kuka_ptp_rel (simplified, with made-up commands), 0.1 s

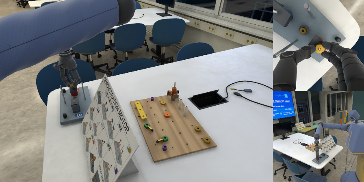R joints 99 15 -105 102 -76 5 90, 704 67 100, 1 0 -100, 5 100 0, 16, tips 0 -19 176, 15 19 177, -15 19 177. Torso joints 621. Base. Camera 123 -710 650, 71 43 -56, 51 -86 -1

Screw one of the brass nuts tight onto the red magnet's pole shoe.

PTP_REL {A1 0.04, A2 -0.10, A3 0.02, A4 0.07, A5 -0.10, A6 -0.03, A7 10.16}
GRIP(0.7)
SET_thumb({thumb_x 0.0, thumb_y -4.5, thumb_z 2.0})
SET_index({index_x 0.0, index_y 3.0, index_z 1.1})
SET_middle({middle_x 0.0, middle_y 2.9, middle_z 1.2})
